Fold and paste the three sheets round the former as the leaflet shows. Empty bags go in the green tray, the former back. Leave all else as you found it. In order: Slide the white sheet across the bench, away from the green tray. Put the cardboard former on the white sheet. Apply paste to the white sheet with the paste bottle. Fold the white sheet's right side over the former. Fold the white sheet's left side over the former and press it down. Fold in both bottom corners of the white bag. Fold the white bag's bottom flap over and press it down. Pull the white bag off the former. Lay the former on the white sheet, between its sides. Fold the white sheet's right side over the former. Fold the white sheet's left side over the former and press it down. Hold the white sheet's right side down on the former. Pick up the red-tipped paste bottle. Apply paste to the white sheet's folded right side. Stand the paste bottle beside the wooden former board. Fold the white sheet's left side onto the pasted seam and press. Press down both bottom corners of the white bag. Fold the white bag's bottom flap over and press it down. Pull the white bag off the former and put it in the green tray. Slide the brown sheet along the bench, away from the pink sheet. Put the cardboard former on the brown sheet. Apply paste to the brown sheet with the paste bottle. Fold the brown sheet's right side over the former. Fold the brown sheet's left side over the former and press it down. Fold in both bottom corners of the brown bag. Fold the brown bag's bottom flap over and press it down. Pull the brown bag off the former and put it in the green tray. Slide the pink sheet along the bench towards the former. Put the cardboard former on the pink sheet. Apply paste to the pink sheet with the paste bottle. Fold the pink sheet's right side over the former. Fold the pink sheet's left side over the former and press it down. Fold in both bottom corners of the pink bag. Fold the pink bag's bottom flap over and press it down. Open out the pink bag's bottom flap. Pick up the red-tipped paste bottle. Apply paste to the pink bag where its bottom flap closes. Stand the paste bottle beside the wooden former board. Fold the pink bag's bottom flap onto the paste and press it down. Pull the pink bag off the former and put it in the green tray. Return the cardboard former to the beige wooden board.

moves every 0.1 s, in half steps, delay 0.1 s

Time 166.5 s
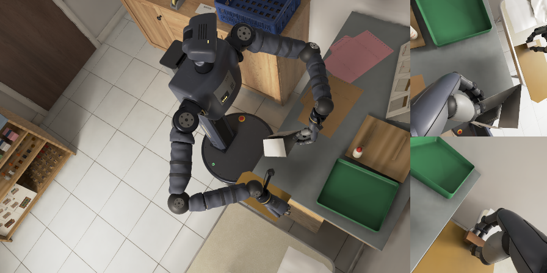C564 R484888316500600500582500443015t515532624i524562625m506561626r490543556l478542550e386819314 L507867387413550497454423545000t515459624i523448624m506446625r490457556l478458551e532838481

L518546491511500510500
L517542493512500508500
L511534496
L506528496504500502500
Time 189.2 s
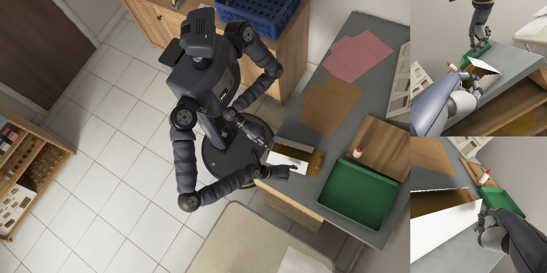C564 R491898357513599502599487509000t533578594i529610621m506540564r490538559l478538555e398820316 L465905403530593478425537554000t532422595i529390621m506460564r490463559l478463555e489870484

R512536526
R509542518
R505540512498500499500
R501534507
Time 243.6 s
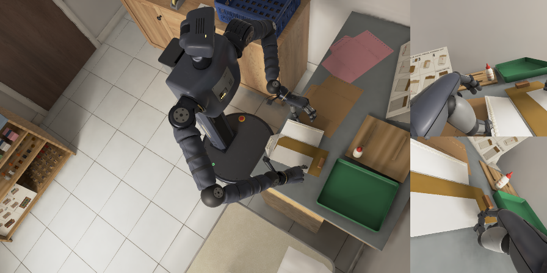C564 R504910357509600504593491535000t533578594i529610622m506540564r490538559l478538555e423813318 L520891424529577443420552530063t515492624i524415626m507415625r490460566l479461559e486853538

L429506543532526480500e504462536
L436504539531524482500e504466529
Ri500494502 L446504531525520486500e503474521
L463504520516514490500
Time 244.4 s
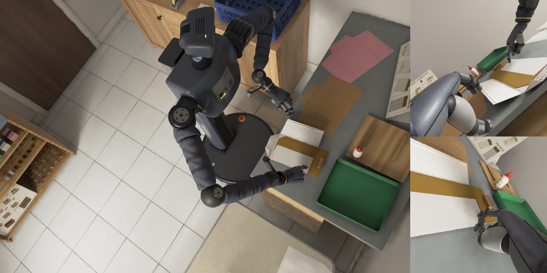C564 R504910357509600504593491534000t533578594i529610622m506540564r490538559l478538555e423813318 L499893437533586462443550565063t515492624i524415626m507415625r490460566l479461559e487843548

hold
Ri499493502
Ri499492503
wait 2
Ri499493503 Lt504497501i500497499
Lt530481499i501481497m500489501r500501505l500500501
Lt551457486i502462488m499472501r498491535l500500514
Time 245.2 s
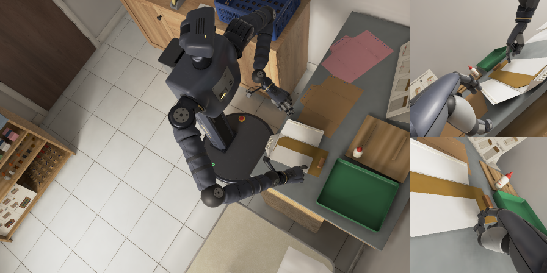C564 R504910357509600504593491534000t533578594i529610621m506540564r490538559l478538555e423813318 L499893437533586462443550565062t516492625i524414626m507415625r490460566l479461559e487843547

Lt549436468i502453478m498450490r494449554l493478540
Lt519428455i501468481m498451481r493405531l483435537
Lt489442461i500484487m499464478r494411501l481423513
Lt486469478i500492492r499449482l485442489
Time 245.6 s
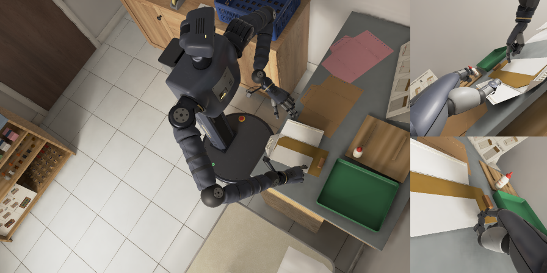C564 R504910357509600504593491534000t533578594i529610622m506540564r490538559l478538555e423813318 L499893437533586462443550565041t574418588i526365605m505360614r483390620l467421605e487843547

Lt494492495i500496497m500495495l495482490
Lt499505506i501505505m499519514r501506504l498496497
Ri499493502 Lt492512514i502517514m500577518r503554517l503522512
Lt482516516i503520515m501606481r506594490l513562505
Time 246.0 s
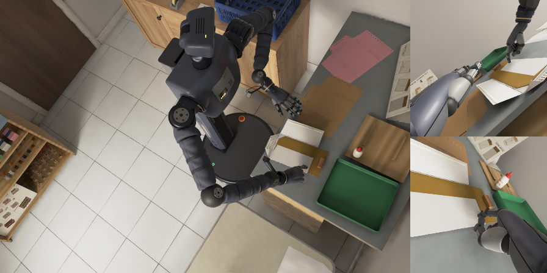C564 R504910357509600504593491534000t533578594i529610622m506540564r490538559l478538555e423813318 L499893437533586462443550565025t561402580i527363604m504362614r483367608l458385593e487843547

Lt475514511i502522513m501583444r506586450l519576473
Ri499494502 Lt481512506m501534444r504546443l514553454
Lt488506502r501509466l508516460
Lt497503500i500504502m500499492l503501485
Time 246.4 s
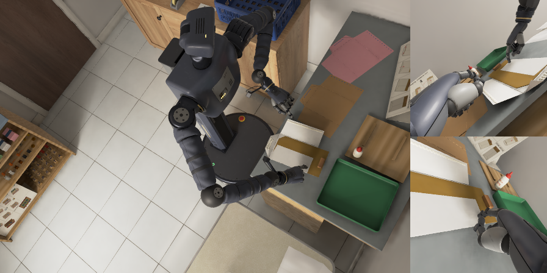C564 R504910357509600504593491534000t533578594i529610621m506540564r490538559l478538555e423813318 L499893437533586462443550565000t535419594i529388620m505460568r490464567l477464566e487843547

Lt499502500r500499494l501499495
L488512505501502498500r500498496l500499496
L470532521497504496500l500499497
L458552530494506495500
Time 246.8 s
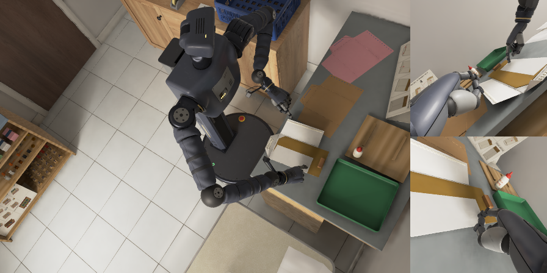C564 R504910357509600504593491535000t533578594i529610621m506540564r490538559l478538555e423813318 L498894437533586462443551565000t533421594i529390621m505459564r490463560l478463556e487843548

L457568532492508494500
L469574522492506494500
L490572506492502494500
L507558495493500496500
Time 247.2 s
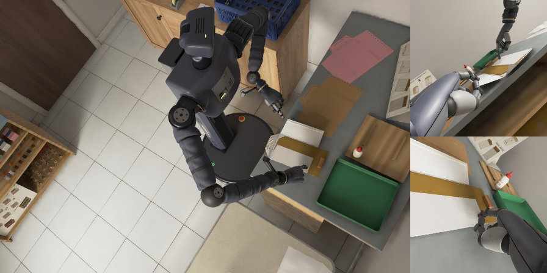C564 R504910357509600503593491534000t533578594i529610621m506540564r490538559l478538555e423813318 L490907443535582455449557565000t533422594i529390621m505459564r490462559l478462555e480844549

L518538491496500498500
L523520489
L527506487e515506487
L521494484500500500500
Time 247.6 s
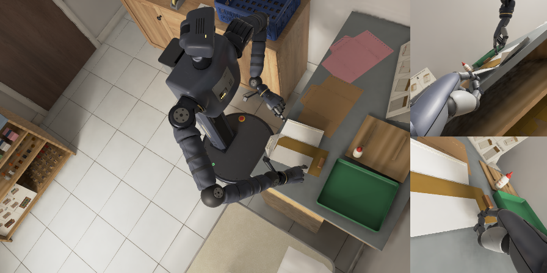C564 R504910357509600504593491535000t533578594i529610621m506540564r490538559l478538555e423813318 L494917441537580452450560563000t533422594i529390621m505459564r490462559l478462555e480849545

L511482483499500497500
L499474479
L491470473498500499500
L485468468501500503500
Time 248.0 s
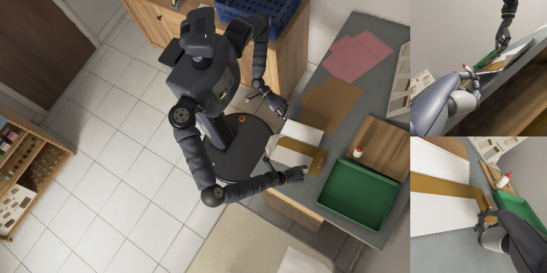C564 R504910357509600504593491535000t533578594i529610621m506540564r490538559l478538555e423813318 L495913438538579452451561562000t533422594i529390621m505459564r490462559l478462555e480850544

L479464461508500506500
L480464454513500511500
L485466445518500513500
L493472438522500518500e513538448
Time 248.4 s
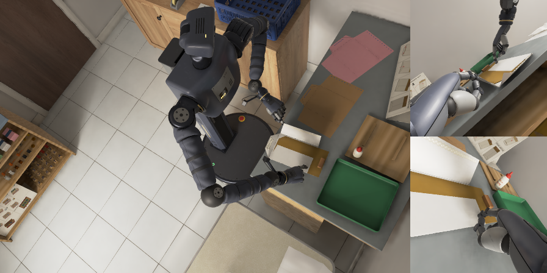C564 R504910357509600503593491534000t533578594i529610621m506540564r490538559l478538555e423813318 L491905428533584458447554566000t533422594i529390621m505459564r490462559l478462555e478855539

L497480434526500520500e525544432
L497494434526502520500e525546419
L497506434524502519500e522542412
L496520442521502517500
